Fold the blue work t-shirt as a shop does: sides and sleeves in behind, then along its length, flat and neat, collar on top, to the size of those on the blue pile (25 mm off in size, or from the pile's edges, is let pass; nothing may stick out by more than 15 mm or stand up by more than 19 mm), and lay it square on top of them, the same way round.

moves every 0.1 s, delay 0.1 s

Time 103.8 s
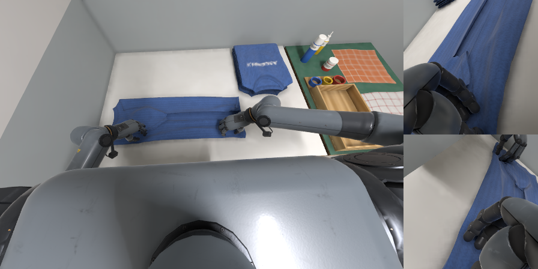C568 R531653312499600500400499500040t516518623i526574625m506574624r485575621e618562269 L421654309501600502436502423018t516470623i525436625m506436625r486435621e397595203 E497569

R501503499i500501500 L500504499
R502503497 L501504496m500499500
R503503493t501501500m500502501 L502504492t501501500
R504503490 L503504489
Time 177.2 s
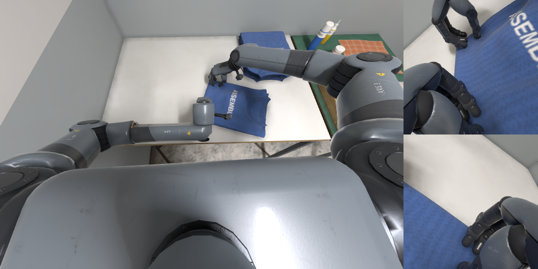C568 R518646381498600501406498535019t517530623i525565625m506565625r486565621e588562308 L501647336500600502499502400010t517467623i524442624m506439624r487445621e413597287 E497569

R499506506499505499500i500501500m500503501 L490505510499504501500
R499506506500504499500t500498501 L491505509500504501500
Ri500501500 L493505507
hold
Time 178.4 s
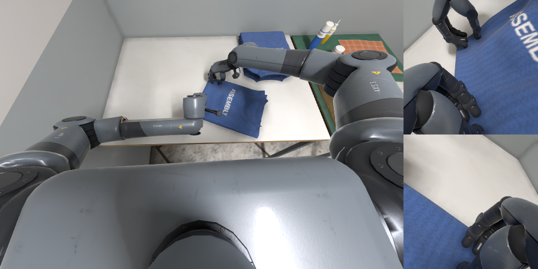C568 R517646385498600501410498544019t517529624i525564625m506565624r486565621e586562309 L496647341501600502490502401010t517467623i524442624m506439624r487445621e407593288 E497569

R499506506499504500500 L491505510499504501500
R499506507499504499500 L491505510500504500500
R499506507500505499500 L490505512500504500500
R500506508500505500500 L489505513500504500500
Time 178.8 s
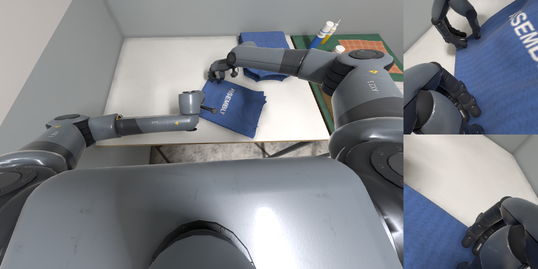C568 R516646387498600501412498548019t517529624i525564625m506564625r486565621e585562310 L494647345501600502484502401010t517467623i524442624m506439624r487445621e404590289 E497569

R500506508500505500500 L489505514499505501500
R500506509500505500500m500504501 L490505514499505501500
R500506509499506500500 L490505515500505500500
R500506509499506500500e494498503 L489505515500506500500
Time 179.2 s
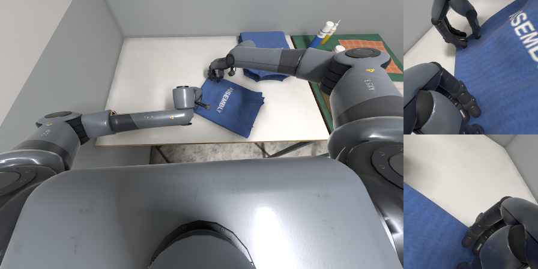C568 R516646390498600502416497555019t517529624i525564625m506564625r486565621e583562311 L490647350501600502477502403010t517467623i524442624m506439624r487445621e402587289 E497569

R500506509500506499500 L489505516500506501500
R501506510500506499500 L489505517500506501500
R501505510500506500500 L490505517499506500500e496489505
R501506510500506500500i500502501 L490505518499506500500
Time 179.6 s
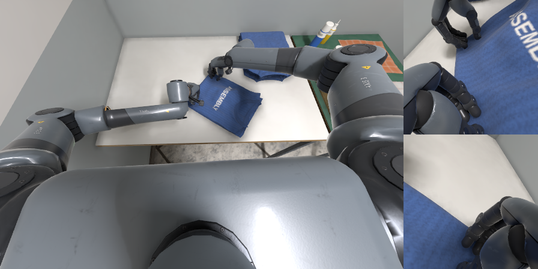C568 R516646394498600501421498562019t517529624i525564625m506564624r486565621e581561312 L487647356501600502468502405010t517467623i524442624m506439624r487445621e400584290 E497569

R501506510499507500500t500499500 L490506519500506500500
R502506510499507500500 L490505518500506500500
R502506511500507499500 L490505518500506501500
R502506511500507499500 L491506519500506501500
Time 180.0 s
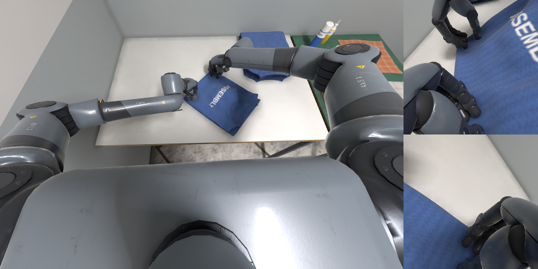C568 R516646397498600501428498569019t517529623i525564625m506565624r486565621e579561313 L483647363501600502460502408010t517467623i524442624m506439624r487445621e399580292 E497569

R502506510500506500500 L492506519499506500500
R503506510500506500500m500503502 L492505519499507500500
R503506510500507500500 L492506519500507500500
R503506510499507499500i500501500 L493506519500506501500
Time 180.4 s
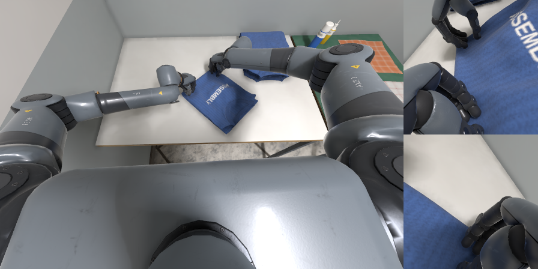C568 R517646401498600502434497575019t517529623i525565625m506565625r486565621e577562314 L481647370502600501451502413010t517467623i524442624m506439624r487445621e399576295 E497569

R503506509499506499500t499498500 L494505517500505501500
R503506509500506500500m500503501 L494506517500505500500
R504506509500506500500 L495506517500506500500
R503506508499505500500 L495506517499506501500
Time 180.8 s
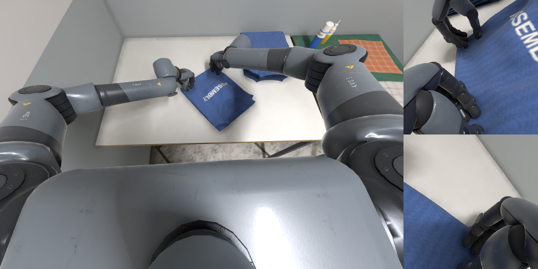C568 R518646405498600502442497581019t517529623i525564625m506564625r486565621e575562315 L479647377502600502444503417010t517467623i524442624m506439624r487445621e401572298 E497569

R503506508499505499500t500499501i500502500 L496506516499505501500e509489511
R504506508500505499500 L496506515500505500500
R504506507500505500500 L496506514500505500500
R503506507499505500500 L497506513500504501500
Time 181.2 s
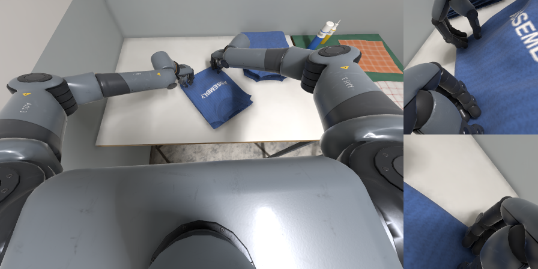C568 R518646408499600502448498585019t517529624i525564625m506564625r486565621e573563315 L478647383502600502437502422010t517467623i524442624m506439624r487445621e405568303 E497569

R503506506499504500500 L498506513499503501500
R503506506500504499500 L498506512499504500500
R503506506500504499500i500501500 L498506511500504500500
R503506504499503500500 L498506509500503501500
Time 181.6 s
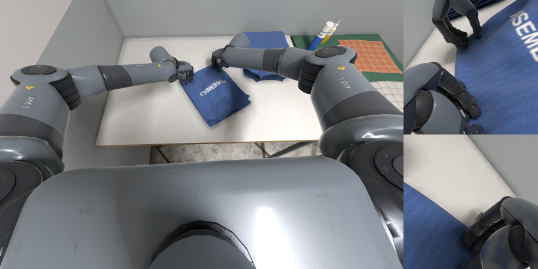C568 R519646410499600502453498588019t517529624i525565625m506565625r486565621e571564315 L477647388502600501433502426010t517467623i524442624m506439624r487445621e408565306 E497569

R503506503 L498506506
R502506502m500503501
hold
hold
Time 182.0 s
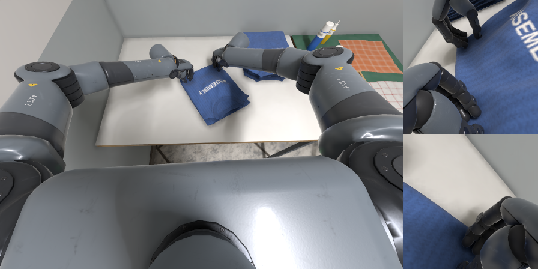C568 R520646411499600502456498590019t517529624i525565624m506565625r486565621e571564316 L477647390501600501431502428010t517467623i524442624m506439624r487445621e410565307 E497569

Rt500498500
R501504501 L499504502
R501500501e501495501 L499499502
R501495501i500500501 L499495501
R501491501 L499492501
R500491500t500497500i500501500m500503500r500501500 L500492500500498500500t500501500r500499500
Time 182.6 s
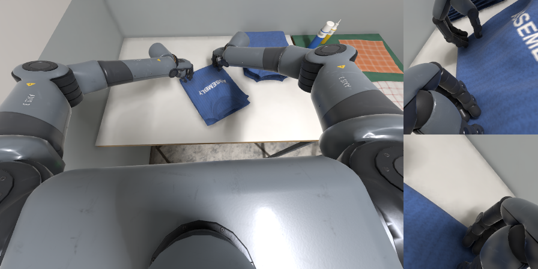C568 R520645410499600501456498590020t517529624i525565625m506566625r486565621e571562315 L477645389501600501431502428010t517467623i525442624m506439624r487445621e409564306 E497569

R499495501500499500500t500499500i500500499m500500499 L500494500500495500500t500502500i500497500m500498500r500495500
R499498501t500499500i500501500r500502500 L500498500500493500500t500505500i501493500m500496500r499491500
R499499502499499499500i500501500 L499500501499491500500t500505500i501493500m500495500r499491500
R499499502499499499500t500499500i500503500m500501500r500503500 L499500501499489500500t500505500i501494500m500495500r499492500e500502500
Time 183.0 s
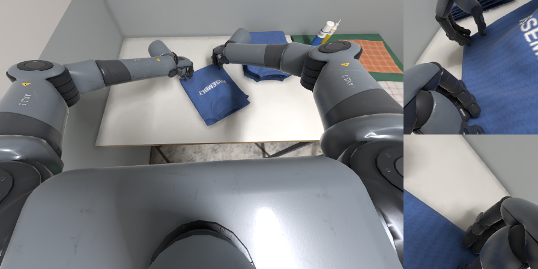C568 R520642411499600501455498589023t517527624i525565624m506567625r486566621e572561315 L477643389501600501436502424015t517469623i525439624m506437624r486441621e408564306 E497569

R498499502499498500500i500502500 L500499501499488500500r499494500
R499499503499498500500t500497500i500503500m500503500r500503500 L499498501499487500500t500504500i500496500m500497500r500495500
R499498503499498499500m500502500 L500499501499487500500
R498499503499498499500t500496500i500503500m500503500r500503500 L500499501499486500500t500504500i500496500m500496500r500496500
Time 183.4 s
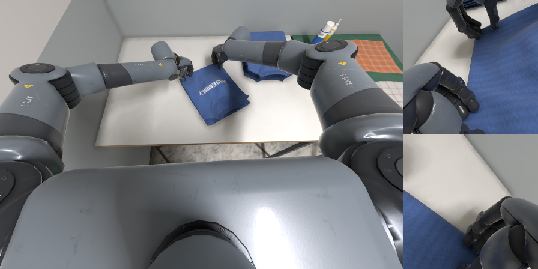C568 R520642412500600500453500588026t517526624i525568625m506568625r485569621e569561316 L476643390501600499450500413025t517474623i525432624m506432624r486432621e408565305 E497569

R499499503499498499500 L499499501499485501500
R499499504499498499500t500496500i500504500m500504500r500504500 L499499501499484501500t500504500i500497500m500496500r500496500
R498498504499498499500 L500499501499483500500
R499498503499498499500t500496500i500504500m500504500r500504500 L499499501498484500500t500504500i500496500m500497500r500497500
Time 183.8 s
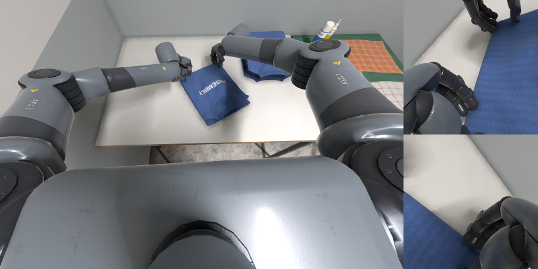C568 R519642413501600498450502587033t517522624i526571625m506572625r485572621e566562317 L476642390501600498471498404033t517478623i526428624m506428624r485428621e409568304 E497569

R498498503499498499500 L499498502498484501500
R499499503499498499500t500496500i500504500m500503500r500504500 L499499502499484501500t500504500i500496500m500496500r500497500
R498499503499498500500 L500499501499484500500
R498499503499498500500t500496500i500503500m500503500r500503500 L499499501499485500500t500504500i500497500m500496500r500496500e508499504
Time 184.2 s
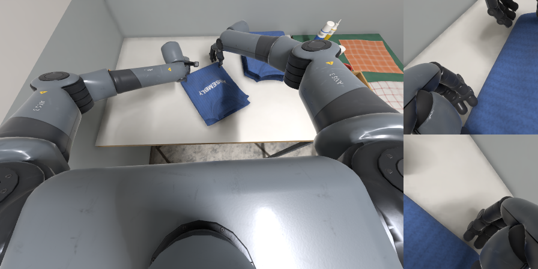C568 R518641414503600496447504585041t517518624i526575625m506576625r485576621e561562317 L476642391501600496495496400041t517482623i526424624m506425624r485425621e412571305 E497569

R498499503499498499500i500502500r500502500 L499499501499485501500
R499498503499498499500t500497500i500503500m500503500r500503500 L499498501499486501500t500503500i500497500m500497500r500496500
R499498503499498499500 L500499501498487500500r500498500
R499499503t500497500i500503500m500503500r500503500 L499499501499488500500t500503500i500497500m500498500r500497500
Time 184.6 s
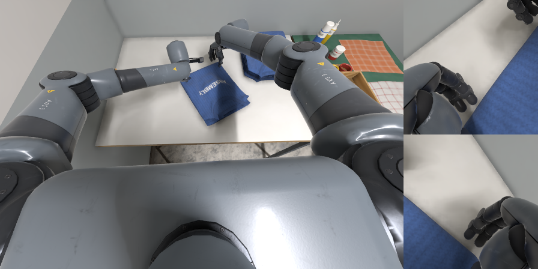C568 R518641416503600495445506583048t516514624i526579625m506579625r485579621e556563318 L475641391502600494518494402048t516485623i526421624m506421624r485421621e416571306 E497569

R498499502500499500500 L500499501499489501500
R499498503500498499500i500502500m500503500r500502500 L499499501499490501500t500503500i500498500m500498500r500498500
R499497503 L500499501499491500500
R499499500499499500500m500501500e480501498 L500499500499494500500
